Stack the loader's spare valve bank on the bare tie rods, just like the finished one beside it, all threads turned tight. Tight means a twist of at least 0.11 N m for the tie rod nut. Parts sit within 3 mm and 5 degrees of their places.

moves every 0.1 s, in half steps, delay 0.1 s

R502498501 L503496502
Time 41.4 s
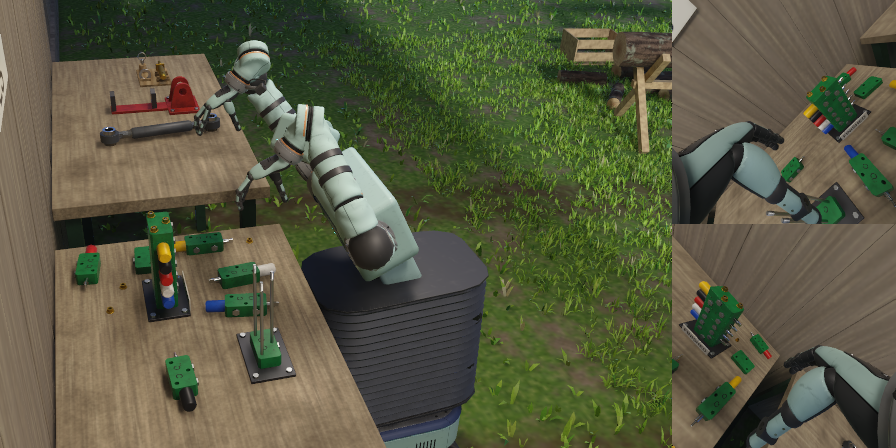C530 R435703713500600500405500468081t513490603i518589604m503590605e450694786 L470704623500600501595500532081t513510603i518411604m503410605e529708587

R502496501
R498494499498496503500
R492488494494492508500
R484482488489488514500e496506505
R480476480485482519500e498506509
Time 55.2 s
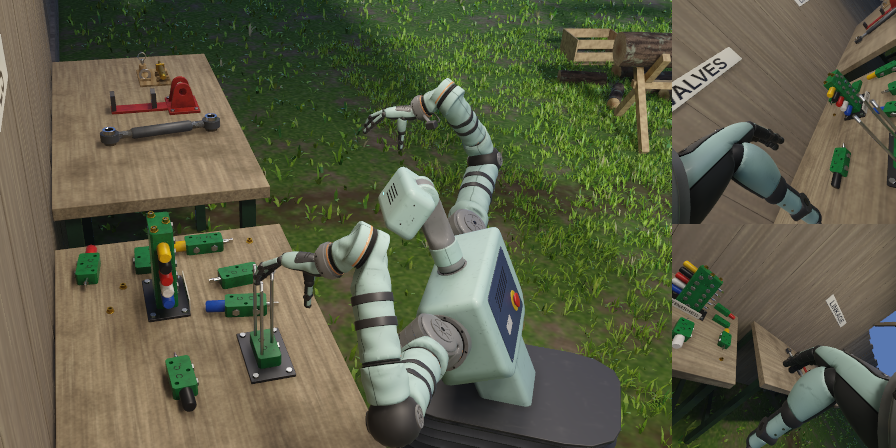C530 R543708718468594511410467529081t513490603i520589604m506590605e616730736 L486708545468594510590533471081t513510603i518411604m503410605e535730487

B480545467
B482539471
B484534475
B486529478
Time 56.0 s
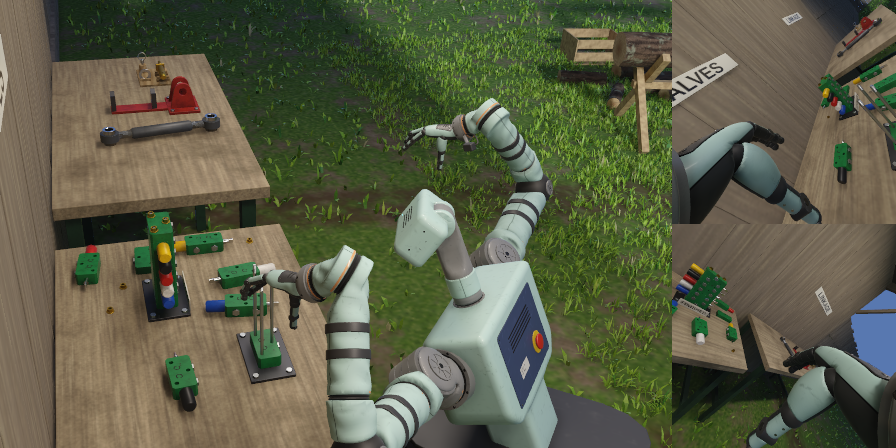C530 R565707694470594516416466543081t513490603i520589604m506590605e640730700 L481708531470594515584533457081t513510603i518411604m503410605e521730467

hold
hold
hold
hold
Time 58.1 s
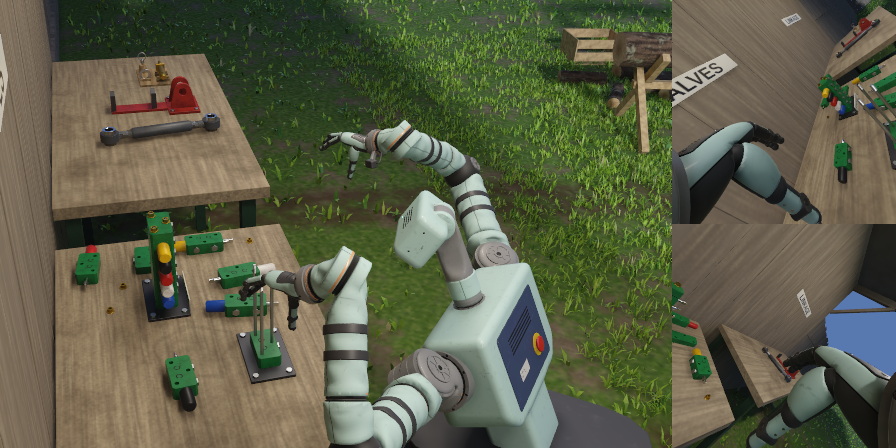C530 R506711685457586527435450557081t513490603i520589604m506590605e593722704 L481708531470594515584533456081t513510603i518411604m503410605e520730466

R361582417473502536500e355604462
R380592410467504537500e369624448
R400598409461508536500e390636435
R419602411454510533500e412642422
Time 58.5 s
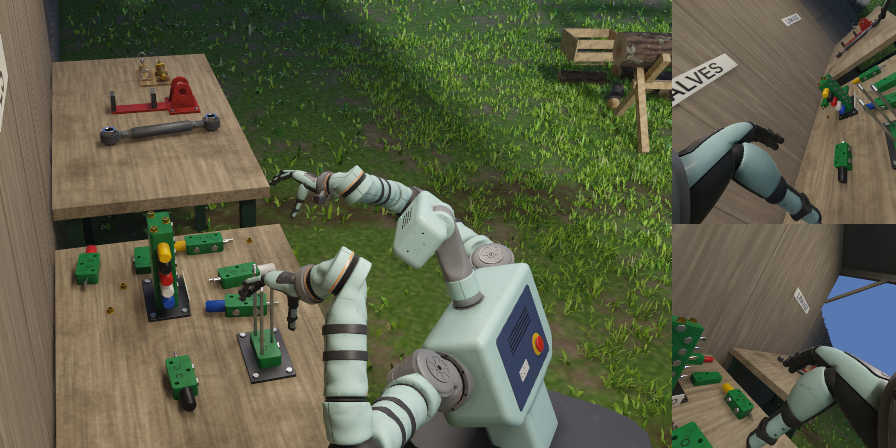C530 R476730666438577511449450570081t513490603i520589604m506590605e561742696 L481708531470594515584533456081t513510603i518411604m503410605e520730466

R438598416452512531500e435640412
R457592423451516527500e457630409
R472586433455518523500e475618409
R484576444458520520500e489600411
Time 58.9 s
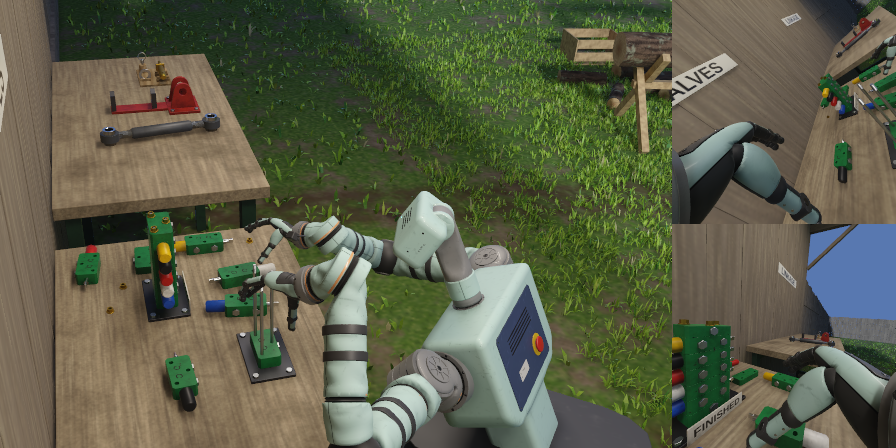C530 R463751648423563492467470589081t513490603i520589604m506590605e546771677 L481708531470594515584533456081t513510603i518411604m503410605e520730466

R493566452462520516500e499582419
R501554462467518513500e506566428
R504542471475516510500e508550442
R505528479481512507500e508534458
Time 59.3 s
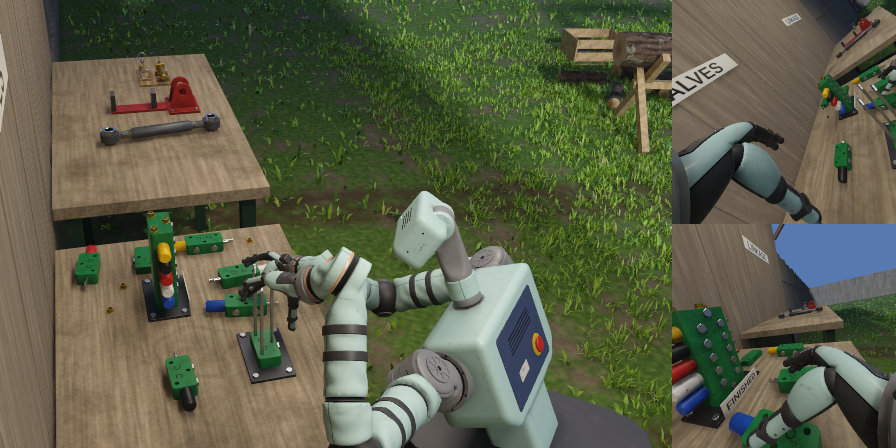C530 R461765638415551488482493598081t513490603i520589604m506590605e545791659 L481708531470594515584533456081t513510603i518411604m503410605e520730466

R507516489488508504500e504520473
R503506495
hold
R502496502500500500500
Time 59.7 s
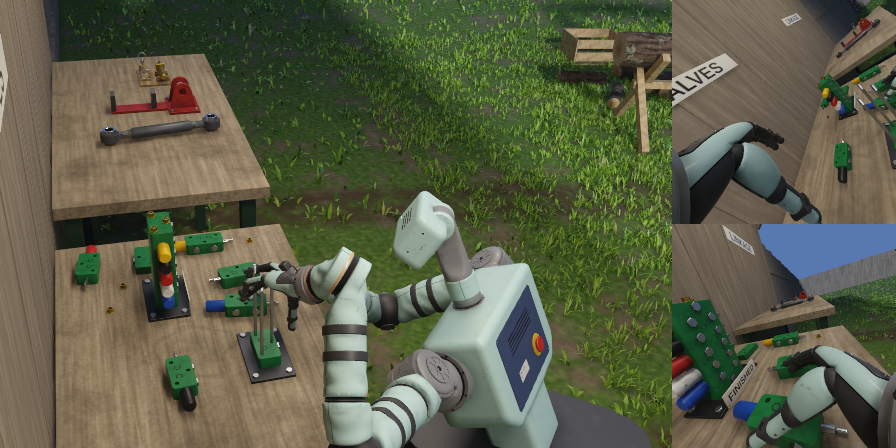C530 R461768635413549489487500599081t513490603i520589604m506590605e546796652 L481708531470594515584533456081t513510603i518411604m503410605e520730466

R504496501
Ri500498501
R500508500t500504501i500492501m500495500
R494526501i500493501
R492540501t500504501i500495500m500495500
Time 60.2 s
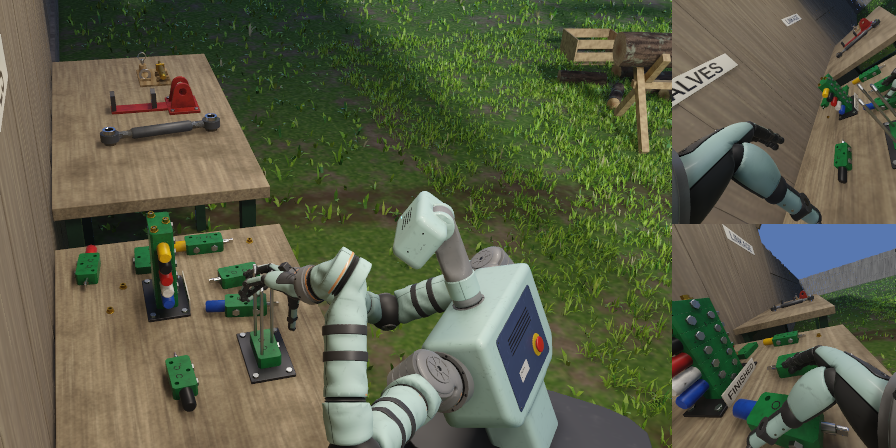C530 R460770635413549489487500599081t513491604i520584606m505587605e546796652 L481708531470594516584533456081t513510603i518411604m503410605e520730466

R492542499t500507500i500496500m500495500
R494536499i500495500m500495500e510506513
R494530501i500495500m500495500e506502513
R498518500t500505500i500496500m500495500e503500510
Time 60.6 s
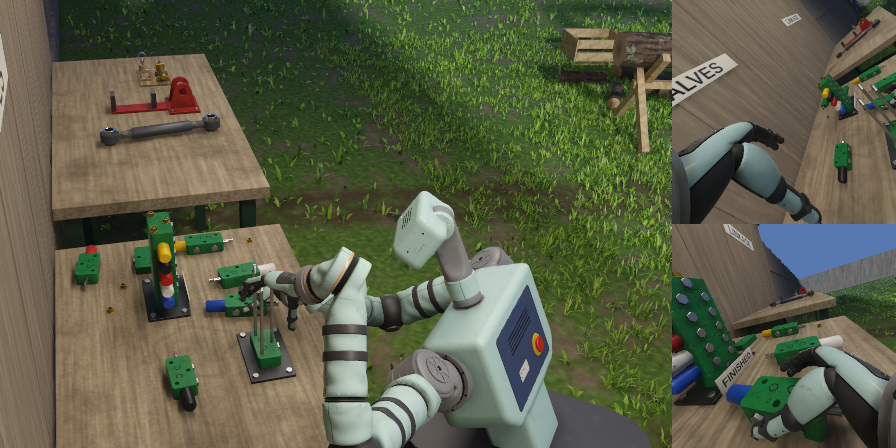C530 R458779635413549489487500599068t513499604i520578605m505581605e549799654 L481708531470594516584533456081t513510603i518411604m503410605e520730466

Rt500506500i500496500m500495500e501500504
Rt500506500i500495500m500495500
Rt500506500i500495500m500495500
Rt500506500i500495500m500495500
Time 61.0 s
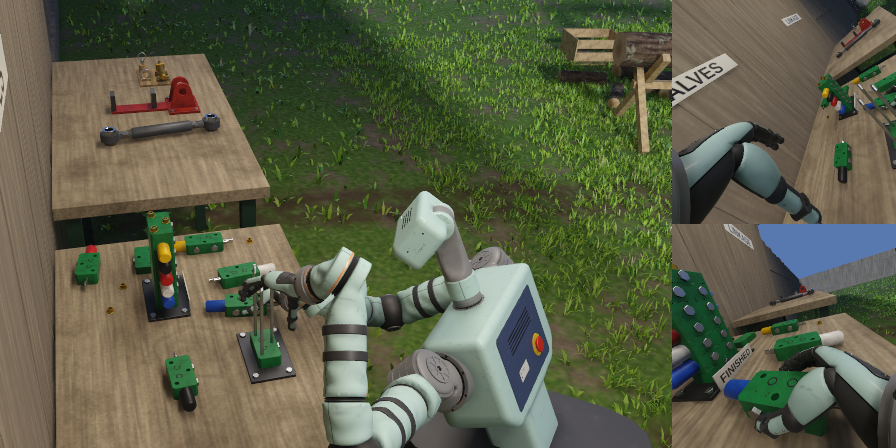C530 R458781635413549489487500599057t513505604i520573605m505575605e550799655 L481708531470594515584533456081t513510603i518411604m503410605e520730466

Rt500505500i501500500m500495500
Rt500505500i500501500m500495500
Rt500505500i500501500m500500499
Rt500507500i500496500m500497500
Rt501519497i499489499m500490498
Rt502529493i499483499m500483497
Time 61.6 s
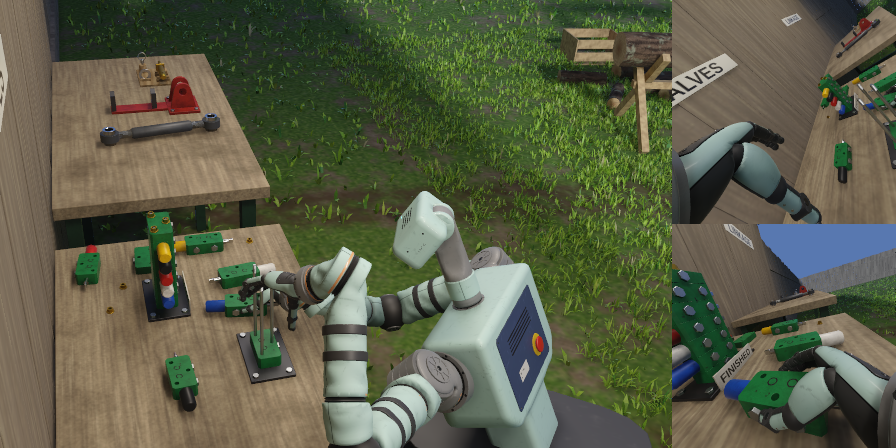C530 R458781635413549489487500599049t513511604i520572605m505572605e549799655 L481708531470594515584533456081t513510603i518411604m503410605e520730466

Rt503531492i499483498m499482496
Rt503532491i499482498m499482496
hold
hold
R502496502
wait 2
R502480502
R502462502
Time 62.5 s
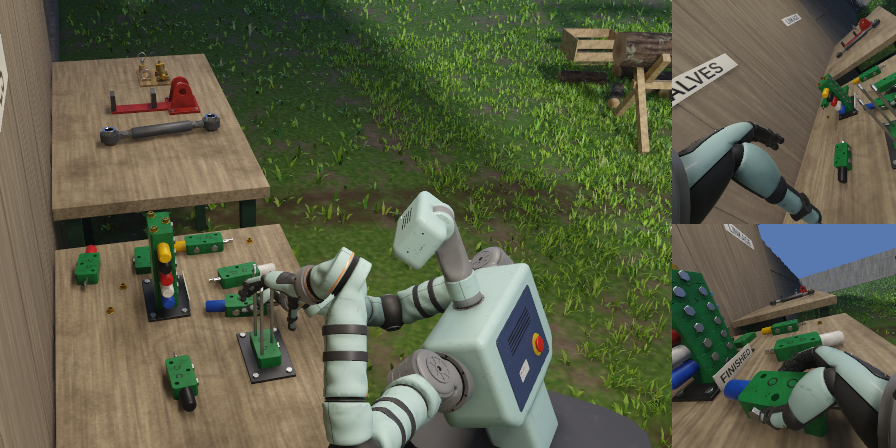C530 R458781635413549489487500599046t513512605i520570605m505570605e550799655 L481708531470594515584533456081t513510603i518411604m503410605e520730466

R502444500500496502500
R503436495500490502500
R503426492500480502500t509533490e485464520
R499424490500470502500e485458534
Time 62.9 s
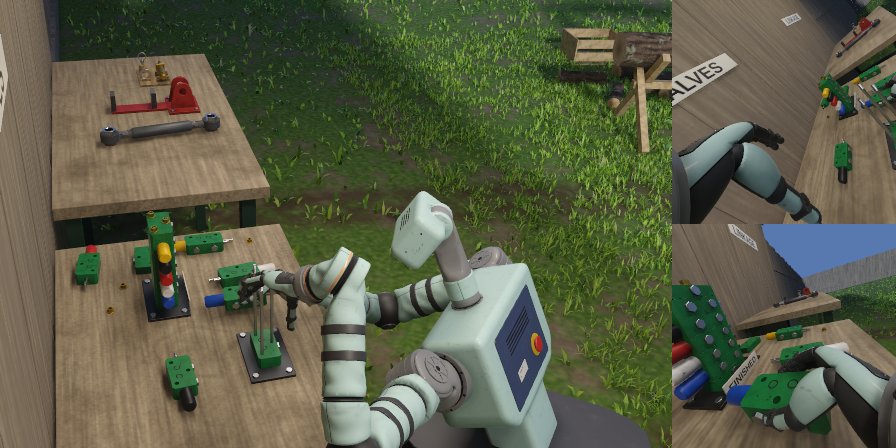C530 R457773635414549486484500599046t508512604i520570606m504571605e547796654 L481708531470594515584533456081t513510603i518411604m503410605e520730466

R494426487498466502500e485458534
R494428483500464502500e486456530
R495424480500464502500e486454526
R499422476500464500500e485452522
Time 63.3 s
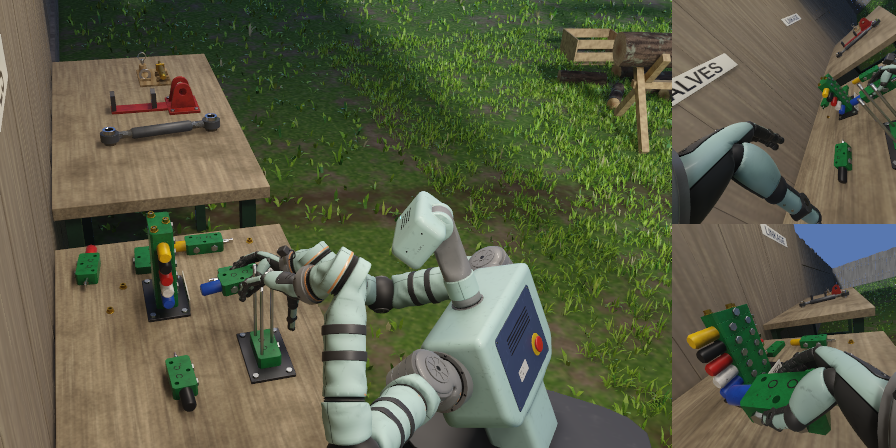C530 R455758631420549465460500592046t509512604i520570606m504571605e543787660 L481708531470594515584533456081t513510603i518411604m503410605e520730466

R501424476500464500500t509533490e486452518
R502424473498464502500e488452514
R506424473498462502500e488452512
R508424473500462502500e487452506
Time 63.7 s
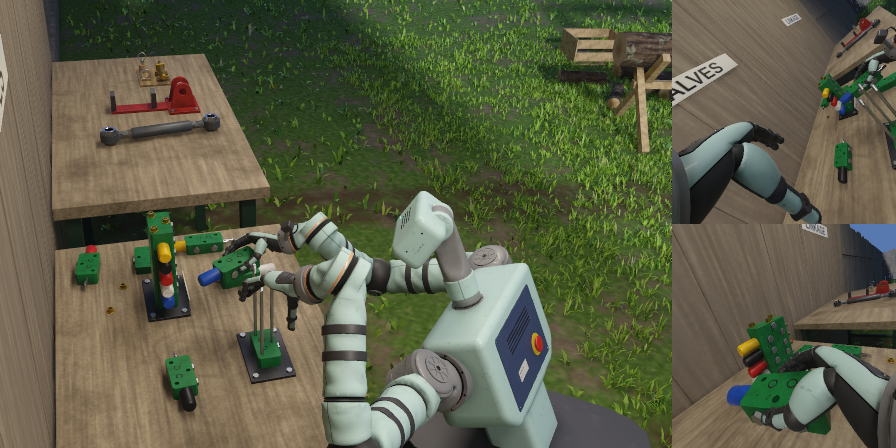C530 R454744625432549445437500577046t511512604i520570606m504570605e540776663 L481708531470594515584533456081t513510603i518411604m503410605e520730466

R512424470500464502500e486452500
R514424468498464500500e488452498
R518430467498464500500e489454493
R522434467500464502500e491458491
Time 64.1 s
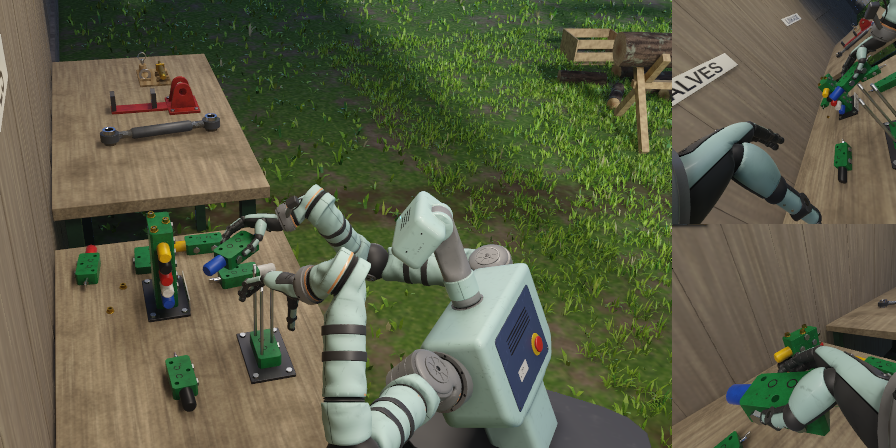C530 R456729617451549428418500557046t511512604i520570606m504570605e536765663 L481708531470594515584533456081t513510603i518411604m503410605e520730466

R525442464500464502500e492464489
R527450464498464500500
R531456463498464500500
R533464465500464502500
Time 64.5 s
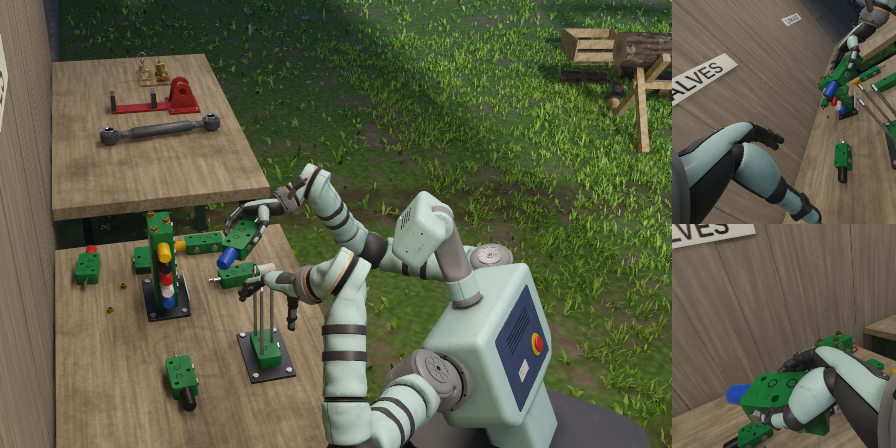C530 R461718608472549417405500532046t512512605i520570606m504570605e534756661 L481708531470594515584533456081t513510603i518411604m503410605e520730466

R533472465500464502500t508533490i498483497
R531478465498464502500
R528486470498466500500
R527496474500468500500
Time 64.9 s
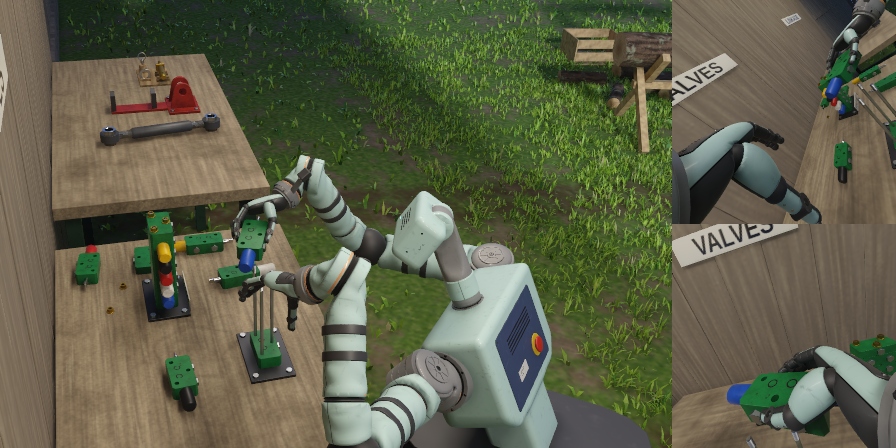C530 R468713600496548413400499504046t512512605i519570605m504570605e533752658 L481708531470594515584533456081t513510603i518411604m503410605e520730466

R521506479500470500500
R518512483500474500500
R514514488500478500500
R511514492500482500500
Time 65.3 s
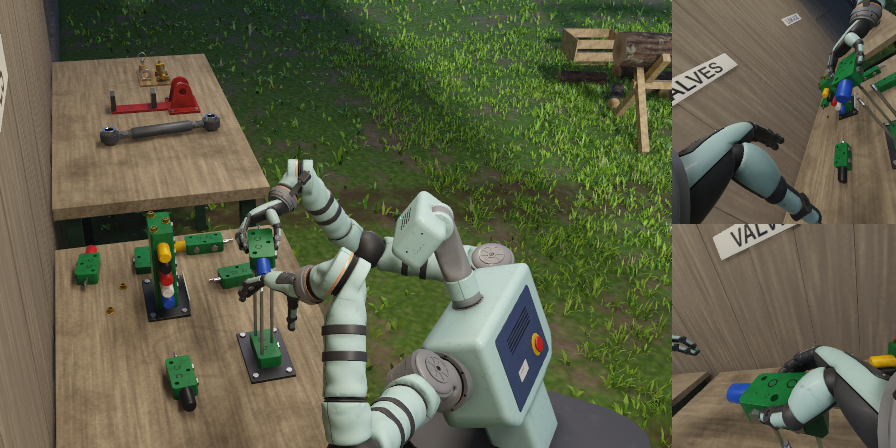C530 R473715594516549414402500482046t513511605i518570605m504570605e532752654 L481708531470594515584533456081t513510603i518411604m503410605e520730466

R509510495500486500500e502504500
R509506495500490500500e503500506
Re503498504
hold
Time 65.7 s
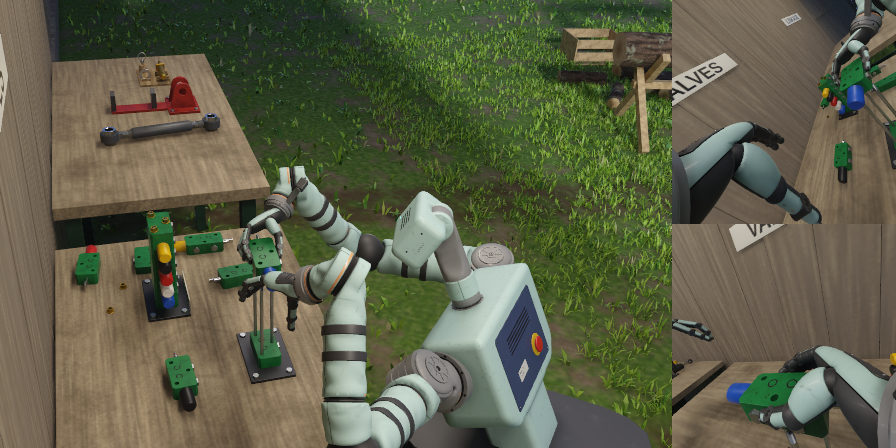C530 R474719593525549416404500471046t513511605i518570605m504570605e532754654 L481708531470594515584533456081t513510603i518411604m503410605e520730466

Rt505533490
hold
hold
hold
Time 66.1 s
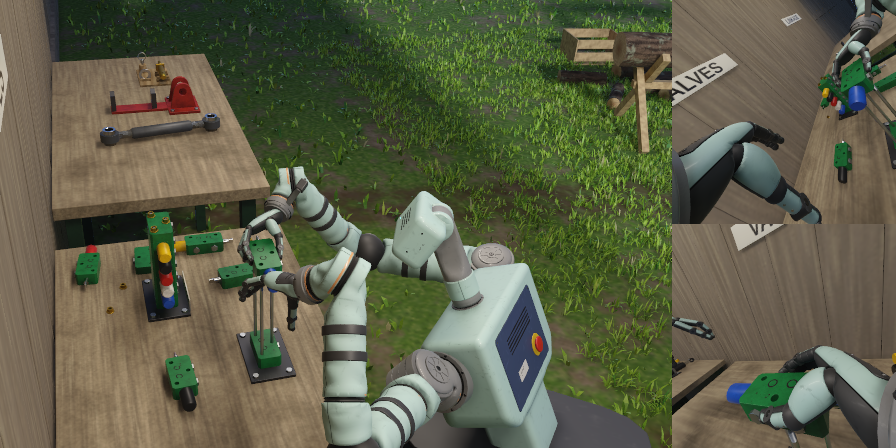C530 R474720592526549416404500470046t513512605i518570605m504570605e532753654 L481708531470594515584533456081t513510603i518411604m503410605e520730466

hold
R507492503
hold
hold
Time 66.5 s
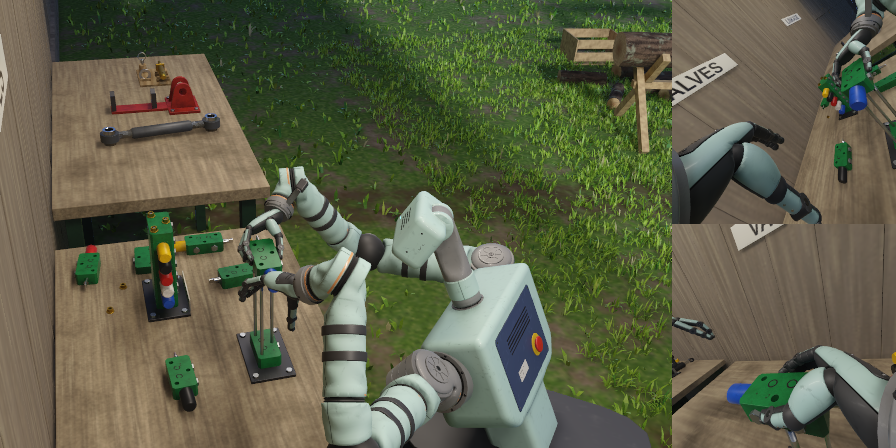C530 R474720593526549417404500470046t512512605i518570605m504570605e532754654 L481708531470594515584533456081t513510603i518411604m503410605e520730466

hold
E501491
E505467
E509436
Rt505533490 E513410
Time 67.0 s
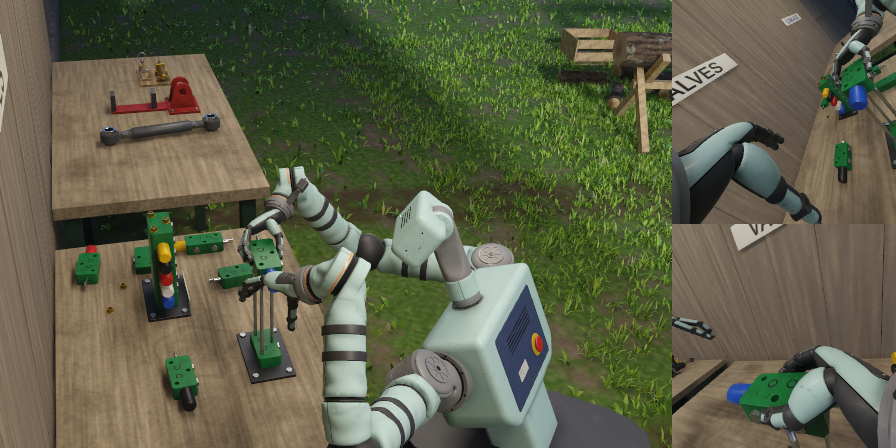C530 R474720593526549417404500470046t512512605i518570605m504570605e532754655 L481708531470594515584533456081t513510603i518411604m503410605e520730466

E514403
E512417
E507448
hold
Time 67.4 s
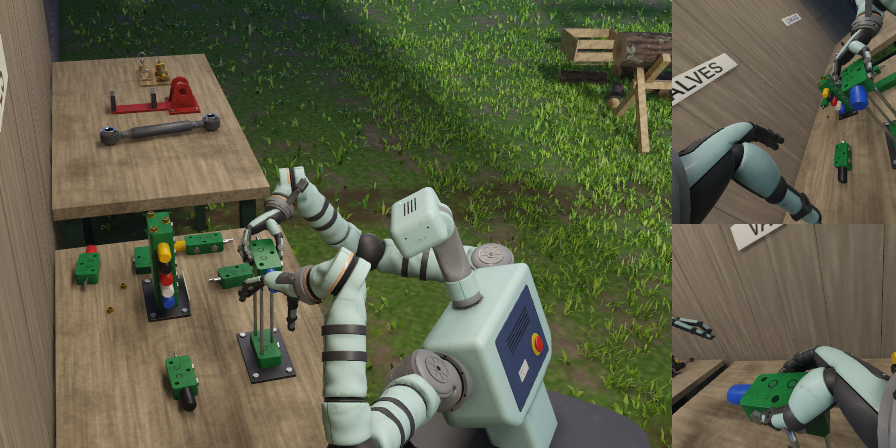C530 R474720593526549417404500470046t511511604i518570605m504570605e532754655 L481708531470594515584533456081t513510603i518411604m503410605e520730466

hold
hold
hold
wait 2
R506492502498500500500
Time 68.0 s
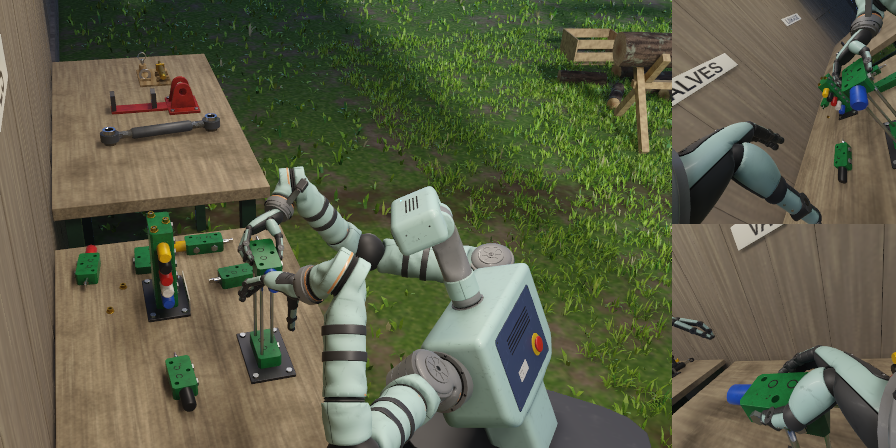C530 R474720593526549417404500470046t511511604i518570605m504570605e532754655 L481708531470594515584533456081t513510603i518411604m503410605e520730466

R504496504496500498500
R504500506492500499500
R504502506492500499500
R504504506492500497500
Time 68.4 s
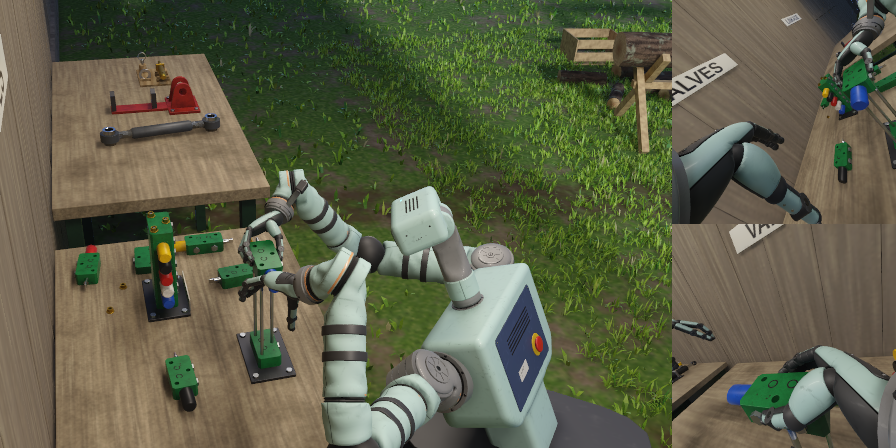C530 R474721593526545415404500471046t511511604i518570605m504570605e532756655 L481708531470594515584533456081t513510603i518411604m503410605e520730466

R504504504
R504504502496500500500
R504502502
R504504502498500500500
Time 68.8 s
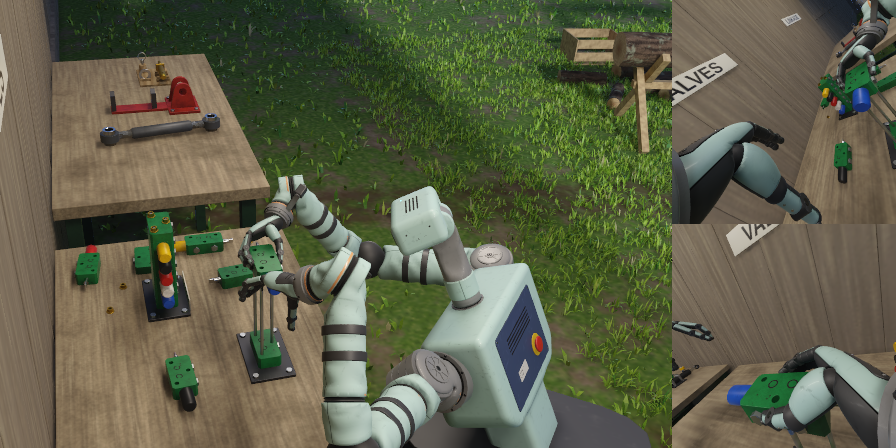C530 R474723593527542413404500471046t511511604i518570605m504570605e533759655 L481708531470594515584533456081t513510603i518411604m503410605e520730466

R504504502
R506502502
R506502502
R504502502
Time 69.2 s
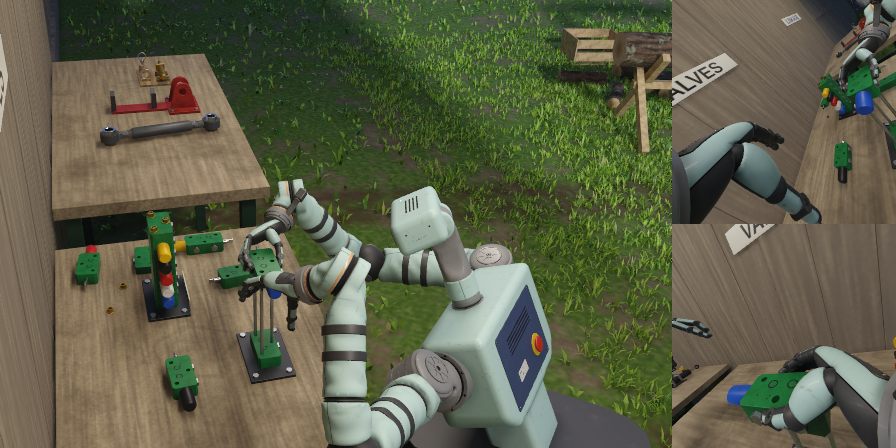C530 R474726593527541413404500471046t511511604i518570605m504570605e533762655 L481708531470594515584533456081t513510603i518411604m503410605e520730466

hold
hold
hold
R506508502
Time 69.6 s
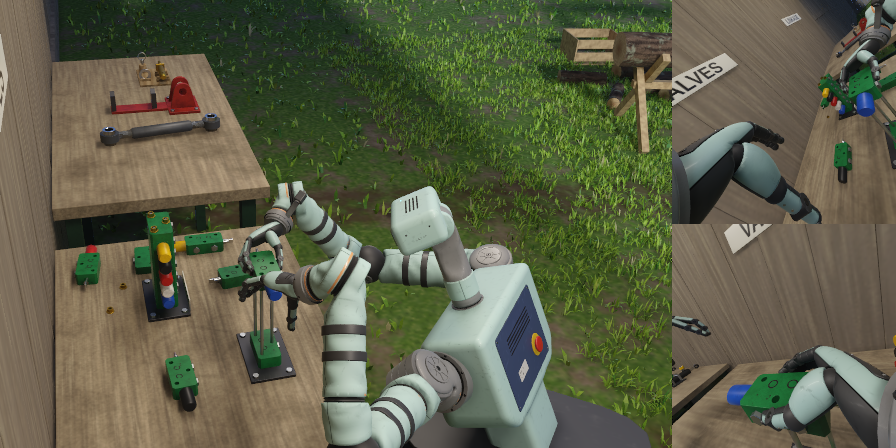C530 R474727593527541413404500471046t511511604i518570605m504570605e533763655 L481708531470594515584533456081t513510603i518411604m503410605e520730466

R504528502
R504544502e511536511
R504556502e515542515
R504568502e519552507
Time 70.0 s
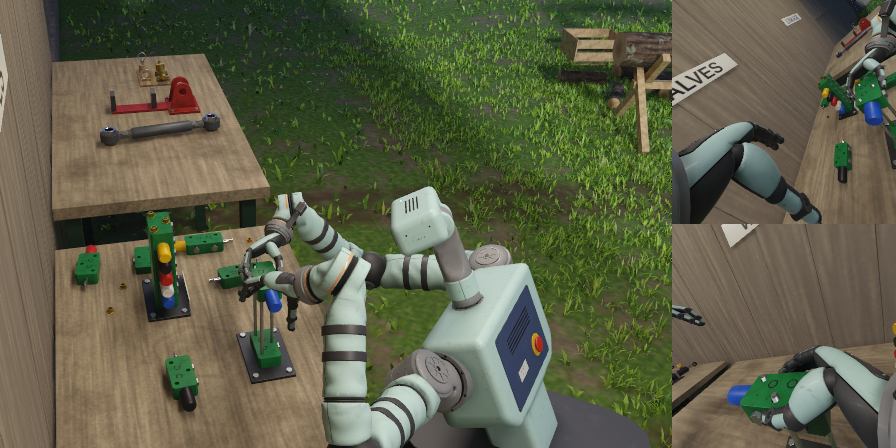C530 R474736593527541413404500471046t511511604i518570605m504570605e535768657 L481708531470594515584533456081t513510603i518411604m503410605e520730466

R504574502
R504578502t508534490
R504576502e522550502
R504568502e523538510
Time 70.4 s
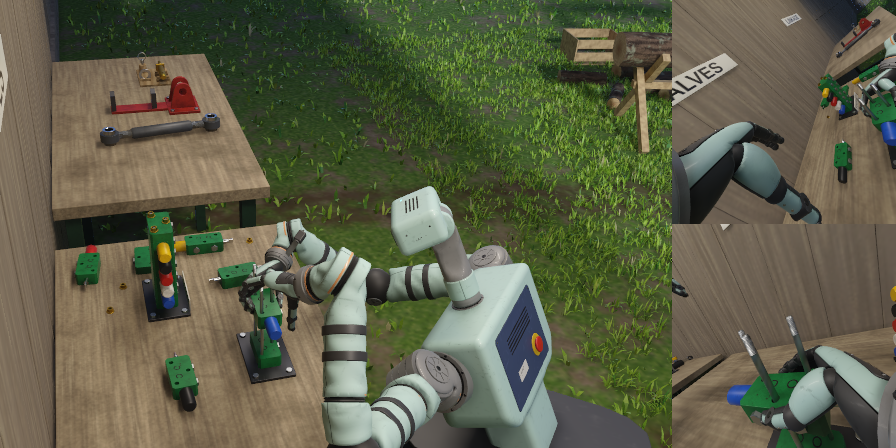C530 R474754593527541413404500471046t511511604i518570605m504570605e540781658 L481708531470594515584533456081t513510603i518411604m503410605e520730466

R504558502
R504548502
R504538502
R504526502
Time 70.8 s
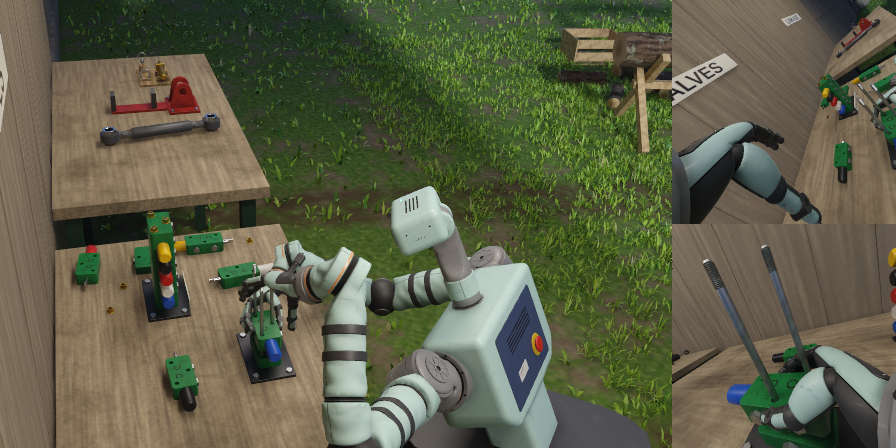C530 R474768593527541413404500471046t512511604i518570605m504570605e544789658 L481708531470594515584533456081t513510603i518411604m503410605e520730466

R504514502
R504502502
hold
hold
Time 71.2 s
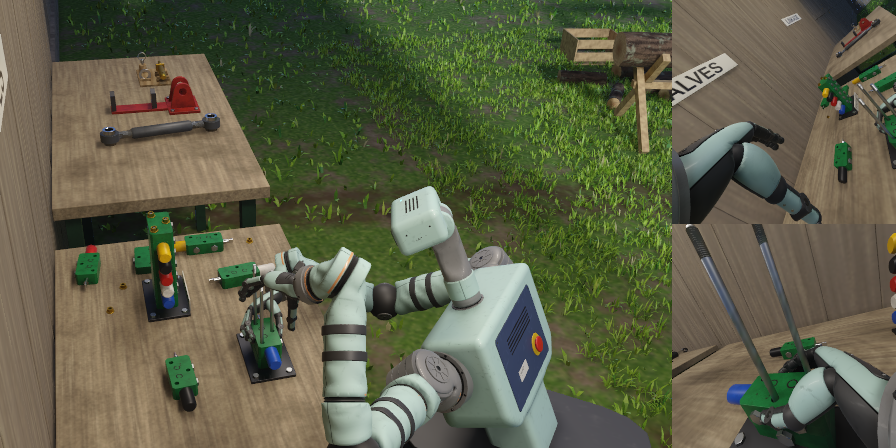C530 R474772593527541413404500471046t512511605i518570605m504570605e546792658 L481708531470594515584533456081t513510603i518411604m503410605e520730466

hold
R504496500t504518497i500492499m501491498
Rt499500500i499500500m500499500
Rt500499500i500501500m500501500
Rt500498500i500501500m500501500
Rt501499500i500502500m500502500
Rt501498500i500502500m500502500
Rt501490499i500508500m500508500
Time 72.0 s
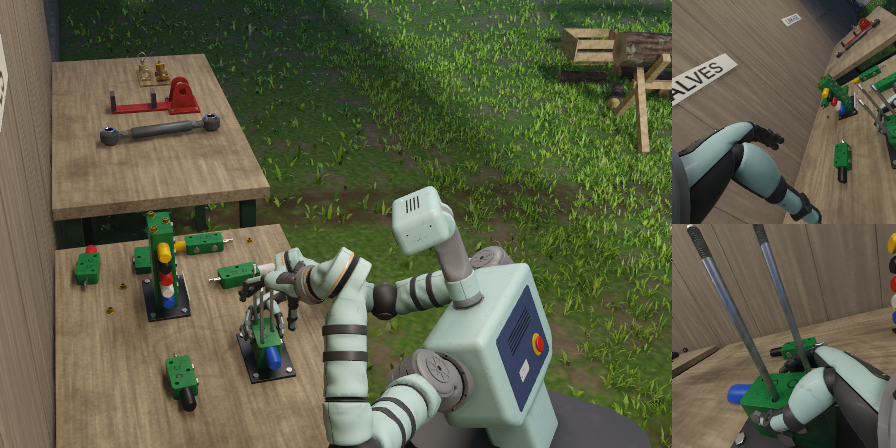C530 R475772593527541413404500471052t511509605i518573605m504573605e546792658 L481708531470594515584533456081t513510603i518411604m503410605e520730466

Rt501487500i501513500m501513500
Rt501485500i501512500m501515500
Rt501488499
Ri501504499
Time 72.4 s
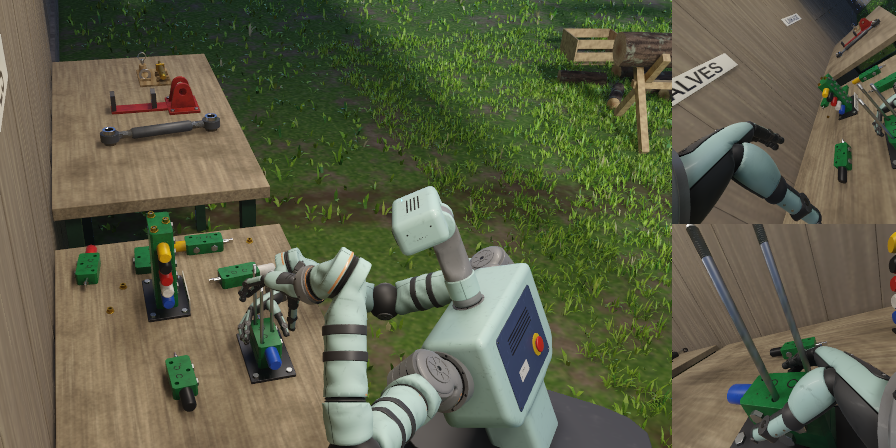C530 R475772593527541413404500471080t513494604i519586605m505587606e546792658 L481708531470594515584533456081t513510603i518411604m503410605e520730466

Rt500497499
hold
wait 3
R502494502
hold
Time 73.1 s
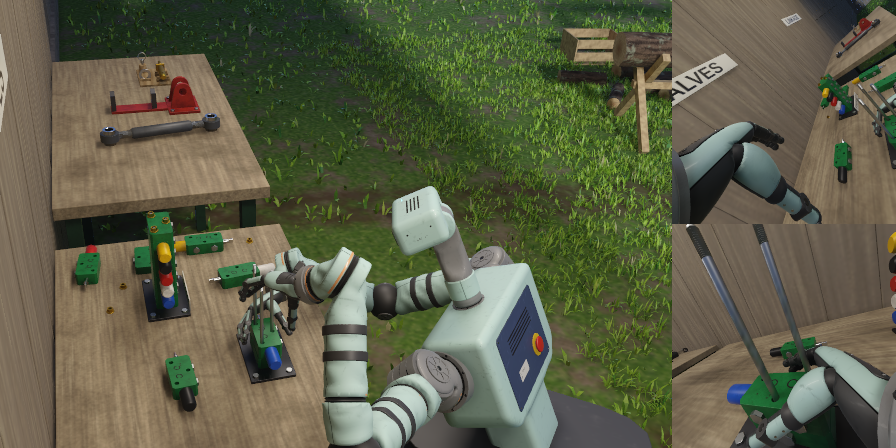C530 R475772593527541413404500471081t513489603i520589604m505589606e546792658 L481708531470594515584533456081t513510603i518411604m503410605e520730466

R501490508
R497480520
R493472535
R488466549
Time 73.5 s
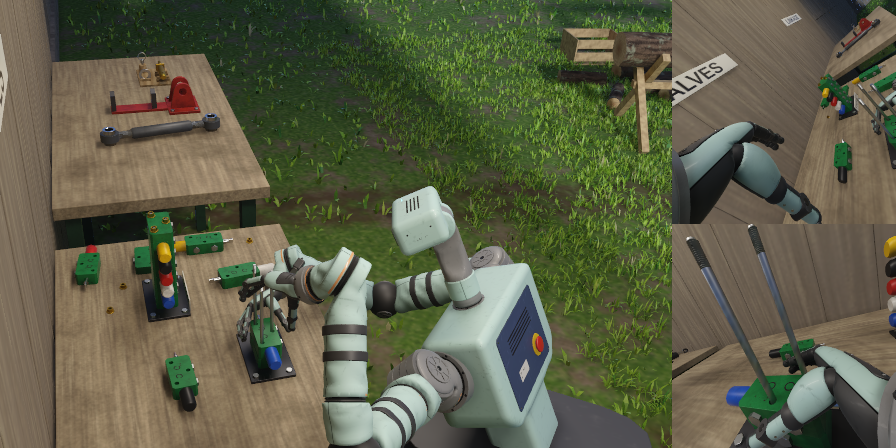C530 R474770595527541413404500471081t513489603i520589604m505589606e545791659 L481708531470594515584533456081t513510603i518411604m503410605e520730466

R484458559
R483452565
R488440553
R496426526
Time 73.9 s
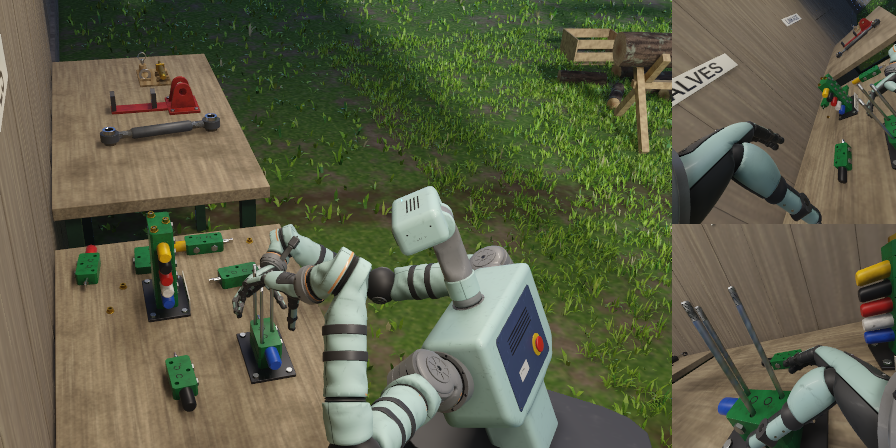C530 R470762608527541413404500470081t513489603i520589604m505589606e543783664 L481708531470594515584533456081t513510603i518411604m503410605e520730466

R500422506
R504428500
R504440500
R504450502
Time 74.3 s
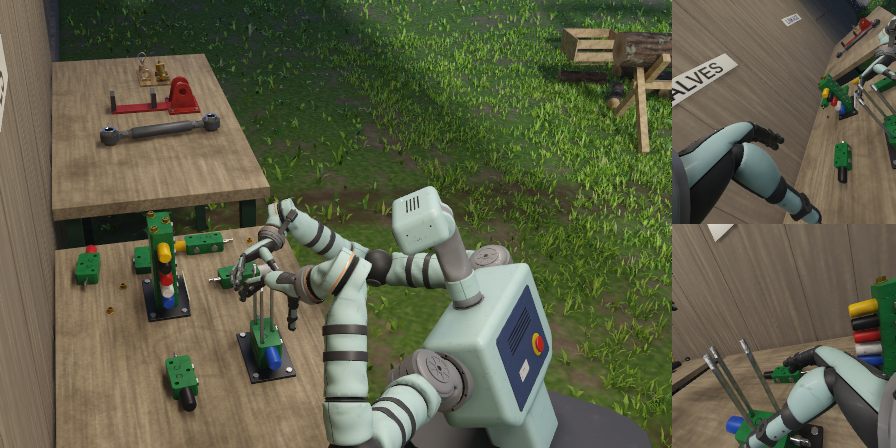C530 R469747611527541413404500470081t513489603i520589604m505589606e540771666 L481708531470594516584533456081t513510603i518411604m503410605e520730466

R502466502
R502482500
R504494500
hold
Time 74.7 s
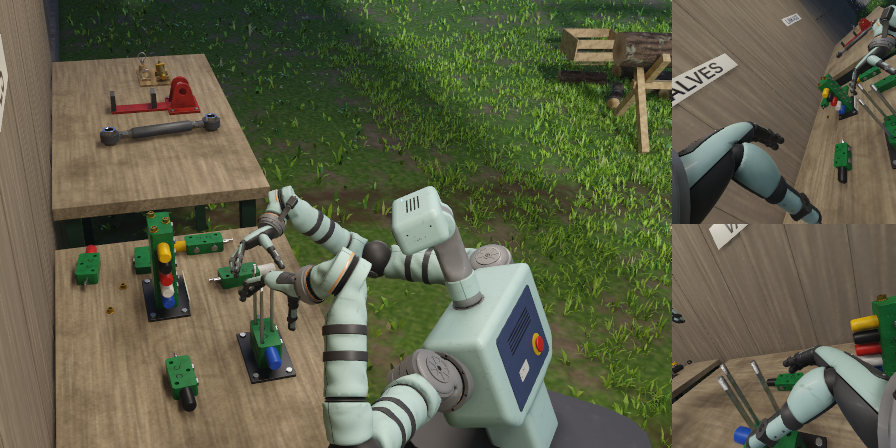C530 R469740611527541413404500471081t513489603i520589604m505589606e538766667 L481708531470594515584533456081t513510603i518411604m503410605e520730466

hold
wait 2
R502498500
hold
hold
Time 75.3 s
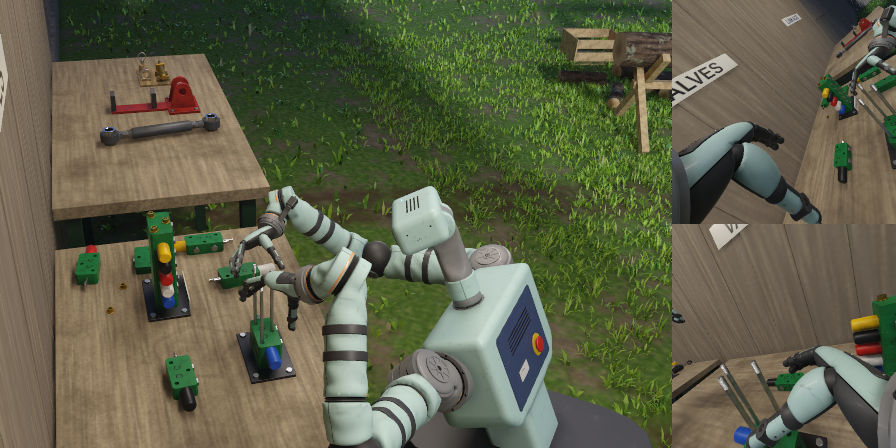C530 R469740611527541413404500471081t513489603i520589604m505589606e538767667 L481708531470594515584533456081t513510603i518411604m503410605e520730466

hold
B503499500
B512495500
B524489499
B536483499
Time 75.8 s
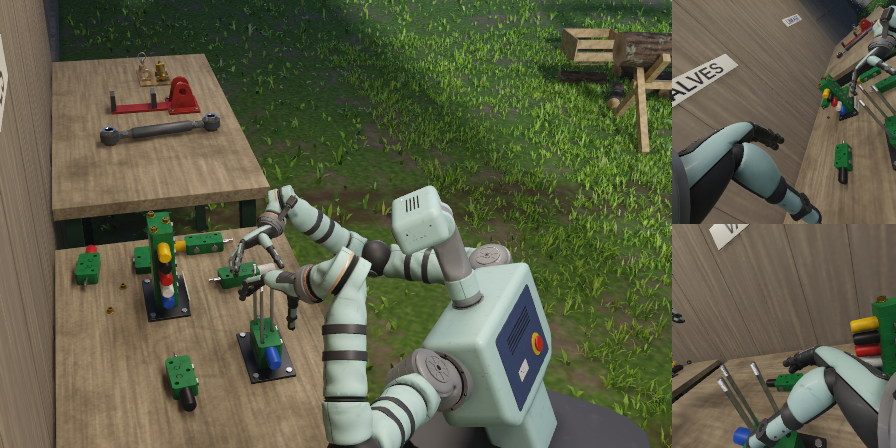C530 R468739612526541413404499471081t513489603i520589604m505589606e537766668 L480707532470594516583534457081t513510603i518411604m503410605e519730468

B545479499
B550477499
B552476498
B551476498
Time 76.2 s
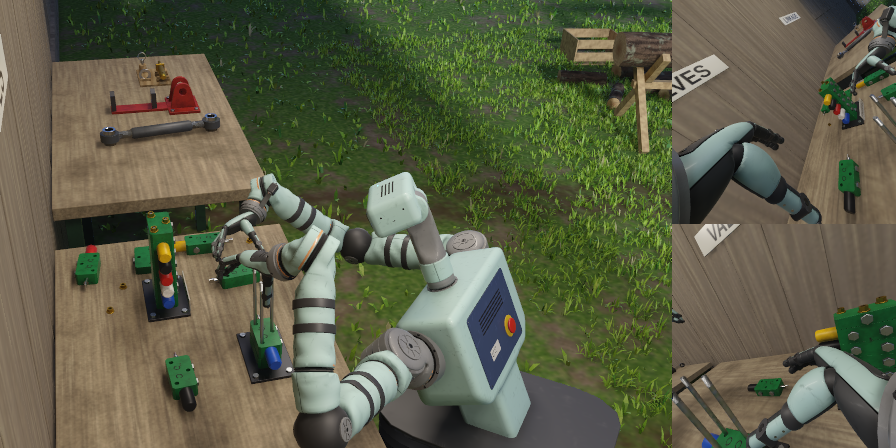C530 R455740630526541413404500471081t513489603i520589604m505589606e525767685 L467708550471594515583533456081t513510603i518411604m503410605e505729484

R506494498 B547478499
B540482499
B530487499
B517492499
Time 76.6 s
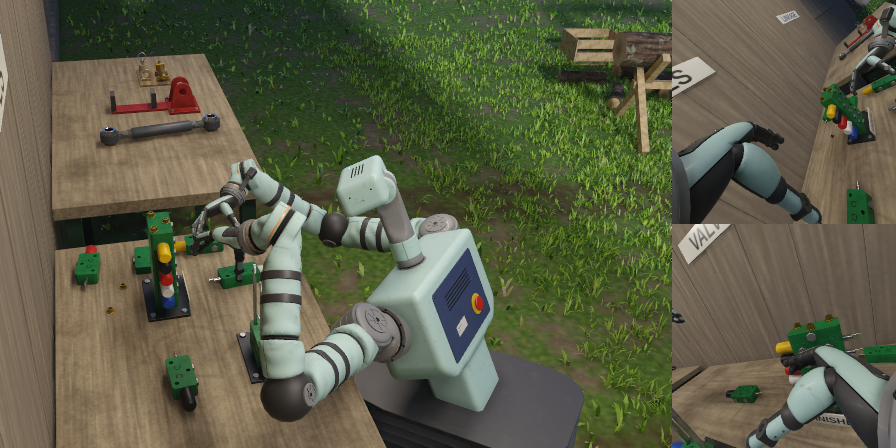C530 R441740649526541412404500471081t513489603i520589604m505589606e511767703 L453708569471594515583533456081t513510603i518411604m503410605e492730502

hold
hold
hold
hold
